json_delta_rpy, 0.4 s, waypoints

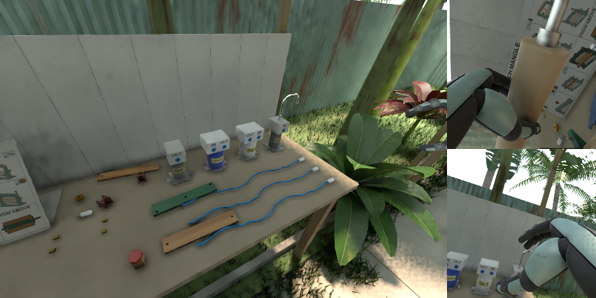R 401 -423 412, 48 62 -62, 80 -2 60, 62, tips 13 2 104, 17 77 106, 3 76 105. L 237 691 285, 1 51 -86, -90 -36 -23, 37, tips 11 -15 104, 18 -62 105, 3 -66 105. Base. Camera 132 -6 576, 81 -7 -58, -8 -100 1

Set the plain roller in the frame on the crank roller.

{"right": {"position": {"x": -0.8, "y": -0.2, "z": 0.2}, "thumb": {"thumb_x": 0.0, "thumb_y": 0.3, "thumb_z": 0.0}, "index": {"index_x": -0.1, "index_y": 0.6, "index_z": -0.2}, "middle": {"middle_x": 0.0, "middle_y": 0.2, "middle_z": 0.0}}, "left": {"position": {"x": -13.3, "y": 6.9, "z": -47.3}, "rotation": {"roll": -0.8, "pitch": 1.1, "yaw": 0.0}, "grip": 0.27, "thumb": {"thumb_x": 3.0, "thumb_y": -38.9, "thumb_z": -15.3}, "index": {"index_x": -0.9, "index_y": 23.0, "index_z": -7.8}, "middle": {"middle_x": 0.6, "middle_y": 15.3, "middle_z": -4.7}}, "base": {"forward": 0.1, "left": -0.1, "turn_left": 0.0}}
